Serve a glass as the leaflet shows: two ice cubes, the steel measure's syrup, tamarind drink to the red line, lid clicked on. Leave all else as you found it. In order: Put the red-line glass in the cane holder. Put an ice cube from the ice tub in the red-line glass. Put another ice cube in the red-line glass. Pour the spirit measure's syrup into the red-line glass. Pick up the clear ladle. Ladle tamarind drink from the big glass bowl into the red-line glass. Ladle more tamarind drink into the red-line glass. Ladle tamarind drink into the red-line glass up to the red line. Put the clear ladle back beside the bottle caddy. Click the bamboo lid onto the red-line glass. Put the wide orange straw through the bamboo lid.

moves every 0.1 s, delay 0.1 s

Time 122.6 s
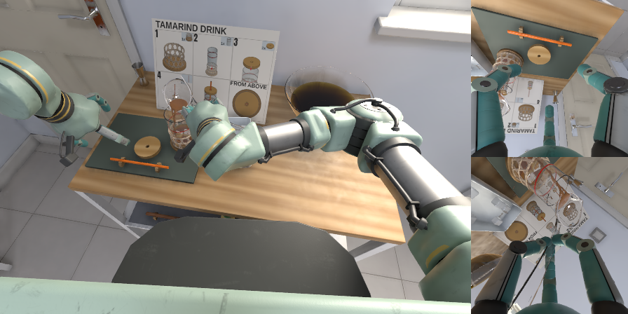C556 R480600351478545586476412540000t500495645i511506645m495503645e560581318 L418608342498591542416522451100t500558647i550471647m450471647e386500286 E503556

R495504488517500492500e484512496
R496503490515500493500e486509496
R497503492512500494500e490507497
R499501494508500496500
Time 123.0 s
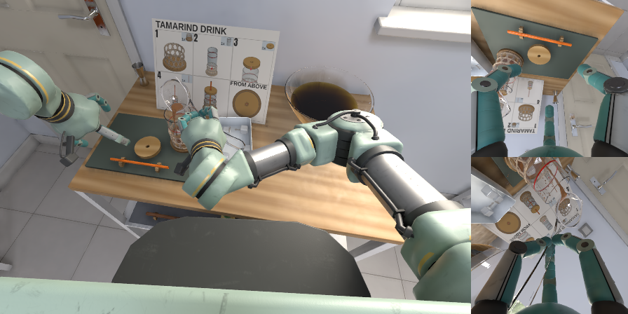C556 R478602348481531593468408524000t500495645i511506645m495503645e555586317 L419608342498591542416522451100t500558647i550471647m450471647e386500286 E503556

R500500496505500497500
R501500497
hold
hold
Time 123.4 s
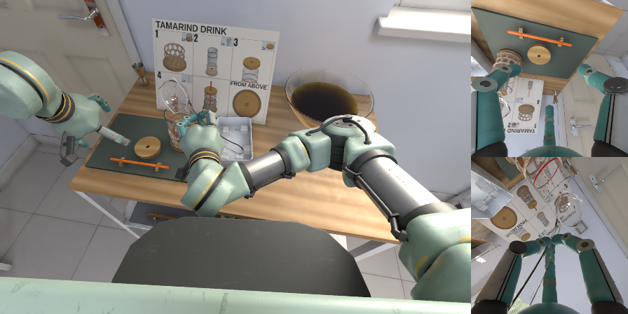C556 R478603347483524595464408517000t500495645i511506645m495503645e553587316 L419608342498591542416522451100t500558647i550471647m450471647e386500286 E503556

hold
hold
hold
hold
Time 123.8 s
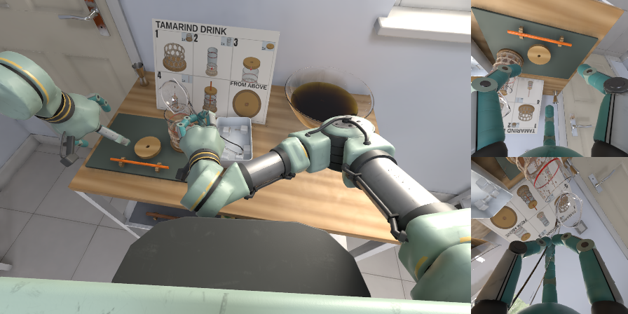C556 R478603347483524595463408517000t500495645i511506645m495503645e553588316 L419608342498591542416522451100t500558647i550471647m450471647e386500286 E503556

hold
R502498499
hold
hold
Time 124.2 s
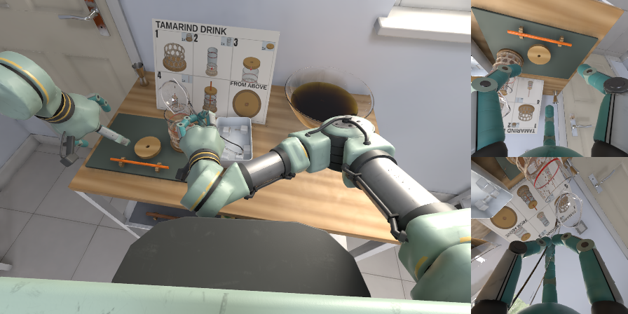C556 R478603347483524595463408517000t500495645i511506645m495503645e553588316 L419608342498591542416522451100t500558647i550471647m450471647e386500286 E503556

hold
hold
hold
hold
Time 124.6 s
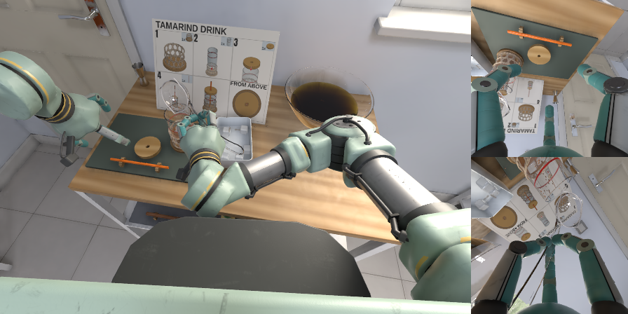C556 R478603347483524595463408517000t500495645i511506645m495503645e553587316 L419608342498591542416522451100t500558647i550471647m450471647e386500286 E503556

hold
R502497499499500501500
R503495500496500502500
R506490502491500505500
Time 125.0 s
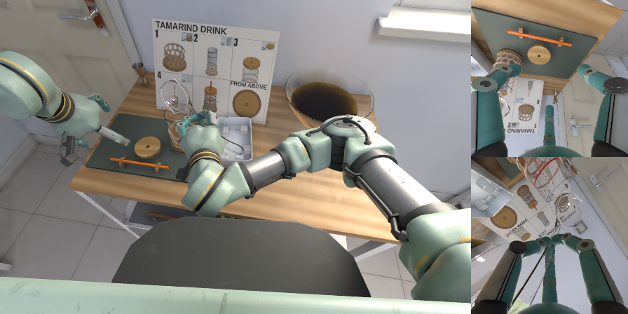C556 R478603347483525595464408517000t500495645i511506645m495503645e554587316 L419608342498591542416522451100t500558647i550471647m450471647e386500286 E503556

R510486505487500508500e515485506
R513482507482500510500e521479508
R516480508480501511500e524477508
R520480509479501511500t500523483i470483475m529483472e530475507
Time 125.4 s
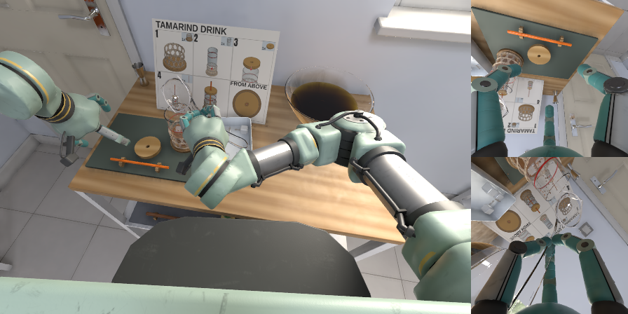C556 R480600348481535592470409528000t500495645i511506645m495503645e558584317 L419608342498591542416522451100t500558647i550471647m450471647e386500286 E503556

R527482510480503510500t500520487i474485481m525485478e533478504
R538485512482506508500e540478502
R548488513484509506500
R556490515486511504500
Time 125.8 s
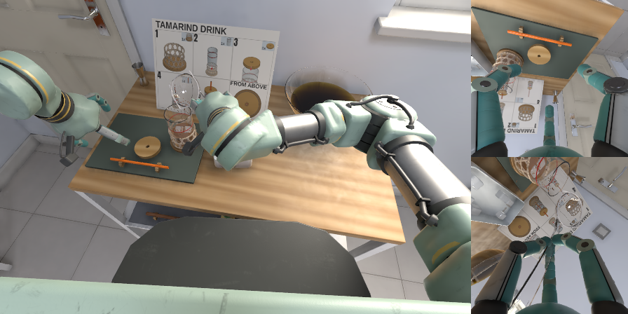C556 R488595352478552583480415549000t500495645i511506645m495503645e567577319 L419608342498591542416522451100t500558647i550471647m450471647e386500286 E503556

R560492516487512503500
R562492517488512503500
R562493517488512503500
R563493518488512502500
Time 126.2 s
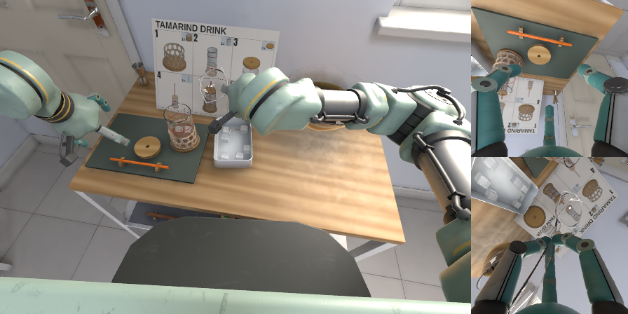C556 R505593357486563576491423563000t500495645i511506645m495503645e582572317 L418608342498591542416522451100t500558647i550471647m450471647e386500286 E503556

R563493518487512502500
R563493519487513502500
R563492520487513502500
R563492521487513502500
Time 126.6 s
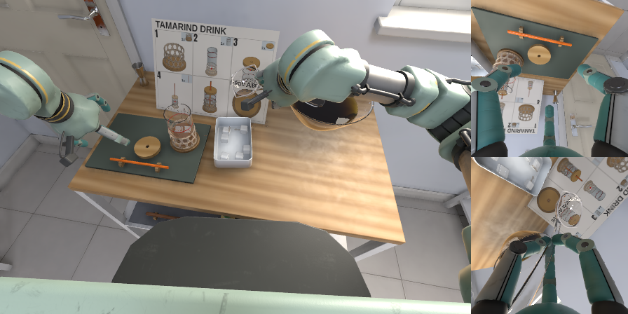C556 R525592363493573568501432573000t500495645i511506645m495503645e596566312 L418608342498591542416522451100t500558647i550471647m450471647e386500286 E503556

R563492522487513502500
R563493522488512502500
R563492523488512502500
R564493524488512502500
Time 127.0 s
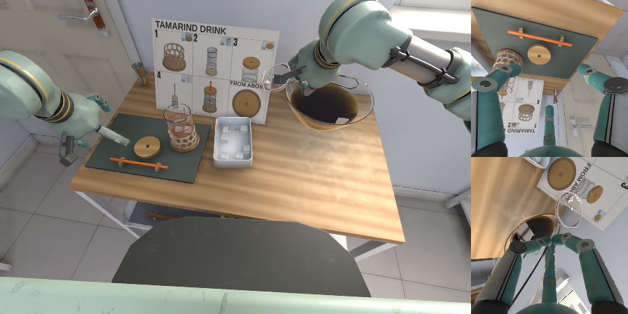C556 R545590369501582557513443581000t500495645i511506645m495503645e605561307 L418608342498591542416522451100t500558647i550471647m450471647e386500286 E503556

R564493525488513502500e509493494
R563494525488513502500e504493498
R559498524488512502500
R549507521489510501500
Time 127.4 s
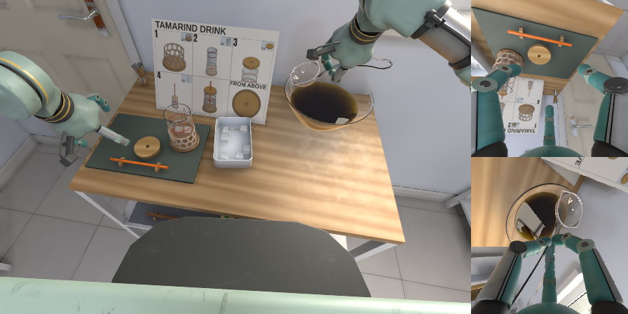C556 R567586375506589545526455585000t500495645i511506645m495503645e612555302 L420605340498591542416522451100t500558647i550471647m450471647e387498284 E503556

R536518517490507500500
R520530512492504498500
R509539507494502498500t500523484i471483477m528483474
R502540504496501498500t500520486i474485481m525485478
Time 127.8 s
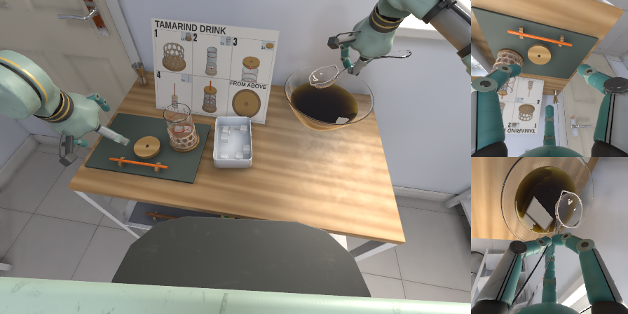C556 R580591381508594533534466587000t500495645i511506645m495503645e610555303 L420605340498591542416522451100t500558647i550471647m450471647e387497284 E503556

R501537501497501499500
R501533500498501500500
R501530499499501501500
R502527499499502504500
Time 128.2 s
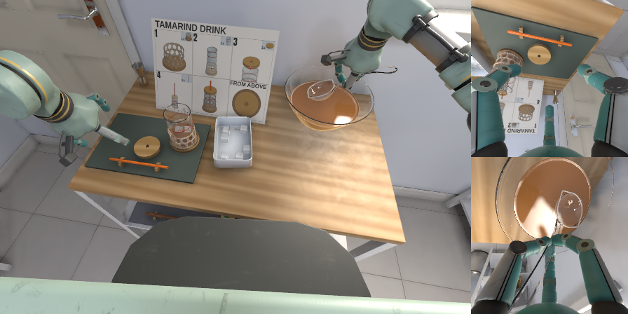C556 R579606384510595529535469589000t500495645i511506645m495503645e606563306 L418607342498591542416522451100t500558647i550471647m450471647e386500285 E503556

R504524499499503507500
R508519499498505512500
R511514499498506517500
R513509499497507520500
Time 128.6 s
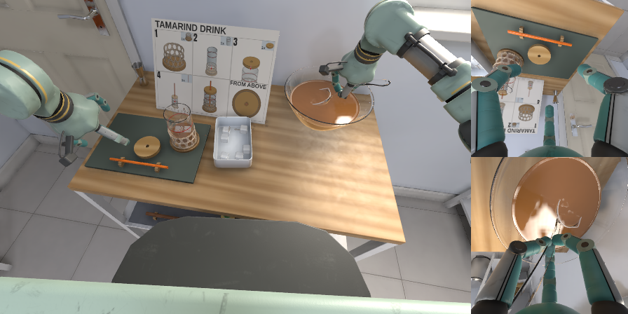C556 R579614385505596528539473588000t500495645i511507645m495503645e606568305 L418607342498591542416522451100t500558647i550471647m450471647e386500286 E503556

R513506499497508520500
R510504499498507517500
R507503498499505512500
hold
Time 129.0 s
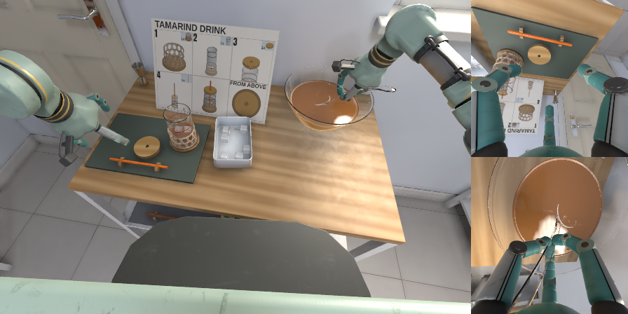C556 R585615383487596525550485585000t500495645i511506645m495503645e611568300 L420605340498591542416522451100t500558647i550471647m450471647e387497284 E503556

hold
hold
hold
hold
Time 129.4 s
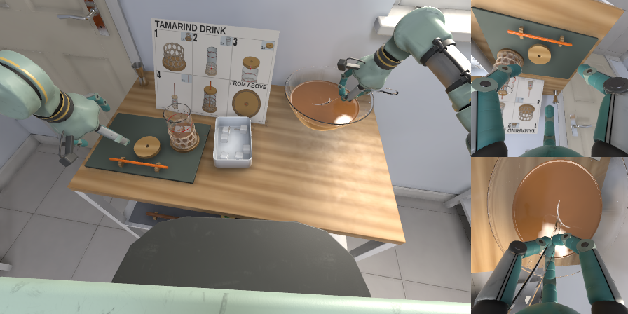C556 R586615382482595525553488584000t500495645i511507645m495503645e612569299 L420605340498591542416522451100t500558647i550471647m450471647e387497284 E503556

hold
hold
R499498498
hold
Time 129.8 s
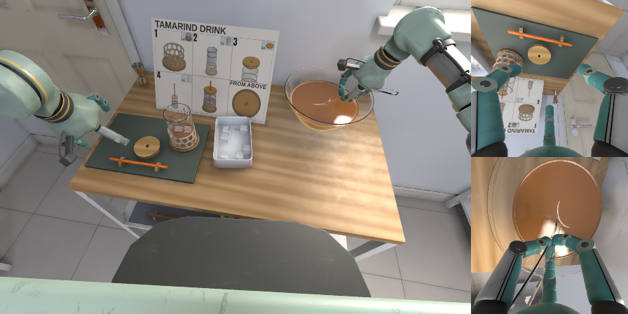C556 R586615382482595525553488584000t500495645i511507645m495503645e612569299 L420605340498591542416522451100t500558647i550471647m450471647e387497284 E503556

hold
hold
R500498499
R500497499
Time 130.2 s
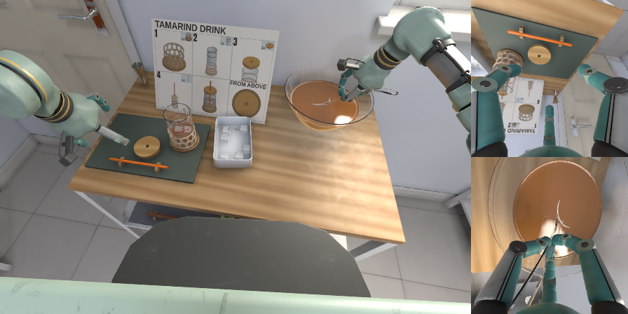C556 R585615382482595525553488584000t500495645i511507645m495503645e612569299 L420605340498591542416522451100t500558647i550471647m450471647e387497284 E503556

R500494499
R500492499
R500488499
R500485499
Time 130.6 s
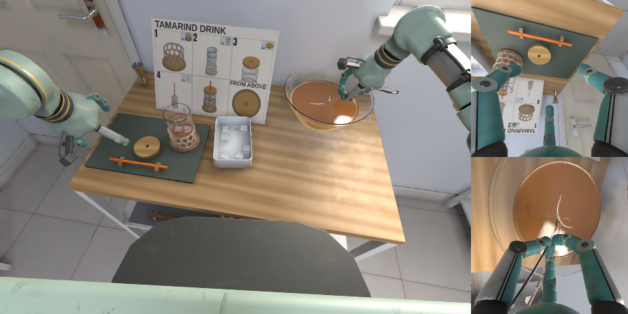C556 R585614382482595525553488584000t500495645i511506645m495503645e612568299 L420605340498591542416522451100t500558647i550471647m450471647e387497284 E503556

R500481499
R500478498
R500477498501500501500
R501477497502500502500
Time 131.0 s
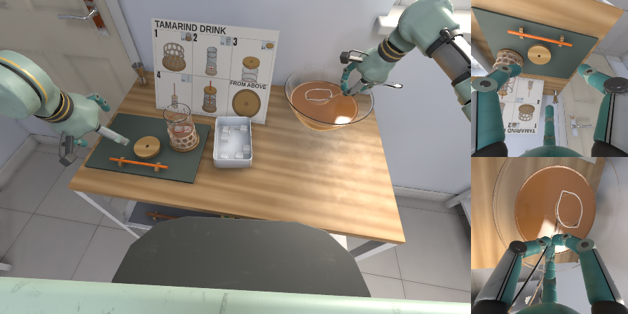C556 R585610382482595525553488584000t500495645i511506645m495503645e612566300 L420605340498591542416522451100t500558647i550471647m450471647e387497284 E503556

R502478495504500503500
R503479493507500504500t500523484i471483477m528483474
R504481490510500506500t500526481i468482472m531482469
R504484488513500508500t500528478i466480468m534480465
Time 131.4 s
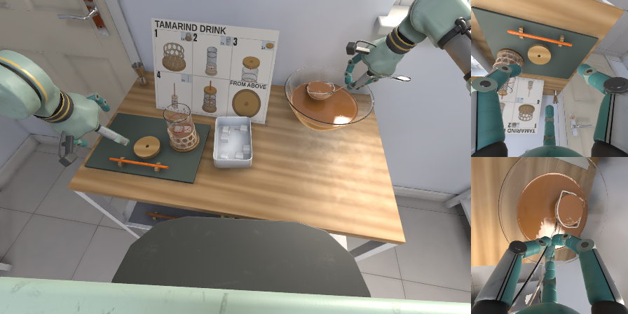C556 R586603382480594528553487583000t500495645i511506645m495503645e615563298 L420605340498591542416522451100t500558647i550471647m450471647e387497284 E503556

R500487486515499509500
R495489486515498510500
R486491486514497508500
R476492487511495507500
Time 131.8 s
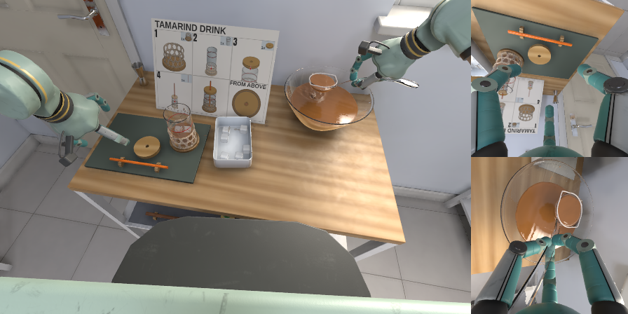C556 R586599379472587541554479581000t500495645i511506645m495503645e622567289 L420605340498591542416522451100t500558647i550471647m450471647e387497284 E503556

R465494488508494505500
R457494489504492503500
R451495490502492502500
R448495490501491501500
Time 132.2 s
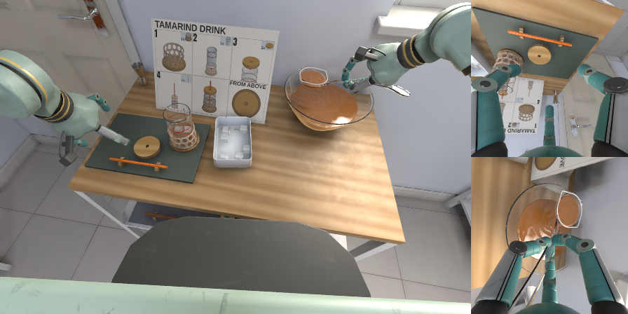C556 R577597375465581547551474582000t500495645i511506645m495503645e624570286 L420605340498591542416521451100t500558647i550471647m450471647e387497284 E503556

R447496490501491501500
R446496489501491501500e479507519
R446496489500491501500
R446496490500491500500
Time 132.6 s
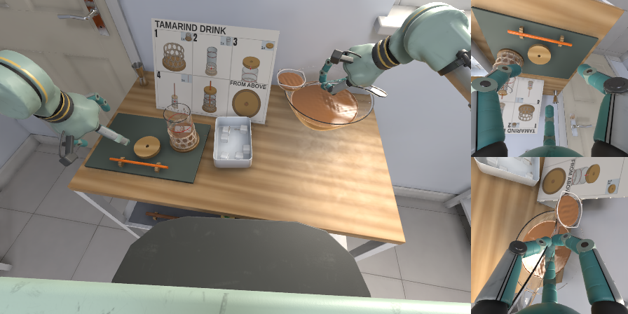C556 R560596373460580544543474586000t500495645i511506645m495503645e620571290 L420605340498591542416521451100t500558647i550471647m450471647e388497284 E503556

R446496490500491500500
R446496491501491500500
R445496491501491501500
R445496491501491501500
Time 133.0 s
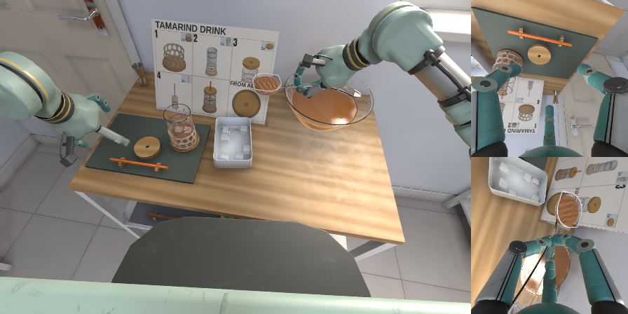C556 R543596370456580540535474590000t500495645i511506645m495503645e613573297 L420606340498591542416522451100t500558647i550471647m450471647e387498284 E503556

R445496490500491501500
R445496491500491500500
R445496491500491500500e463503522
R445496491501491500500
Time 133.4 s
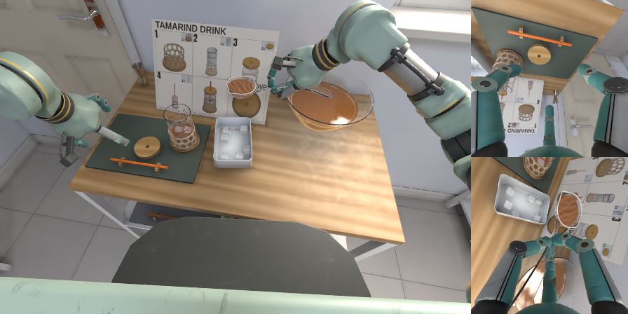C556 R524598369452580535526474593000t500495645i511506645m495503645e602575305 L418608342498591542416522451100t500558647i550471647m450471647e385500286 E503556

R446496491501491501500
R446496492501491501500
R448496492501492500500
R450496491502492499500
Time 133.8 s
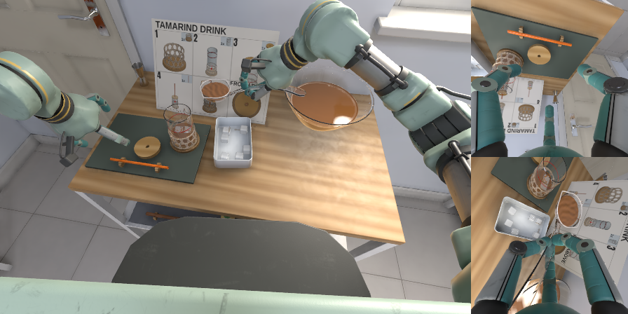C556 R506597367449580531516474595000t500495645i511506645m495503645e591576312 L418608342498591542416522451100t500558647i550471647m450471647e386500286 E503556

R456497491505493498500
R463497490507494497500
R472497490510496496500
R480498489513497494500e482504504
